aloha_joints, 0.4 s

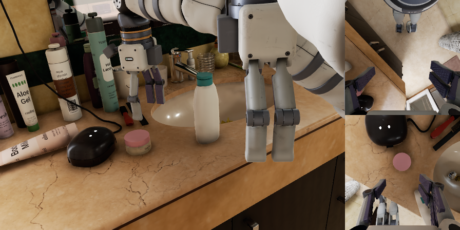R joints 153 -15 -62 66 49 -93 154, 488 -330 974, 0 0 -100, -27 -96 0, 79. L joints 160 4 98 82 135 103 -92, 277 -45 1060, 0 0 -100, 0 100 0, 120. Torso joints 370. Camera 325 285 1241, 15 -89 -43, -99 -12 -10
[2.786, 0.065, 1.702, 1.439, 2.363, 1.803, -1.614, 1.00, 2.677, -0.269, -1.082, 1.147, 0.860, -1.629, 2.686, 0.66, 0.370]

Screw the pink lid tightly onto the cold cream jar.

done
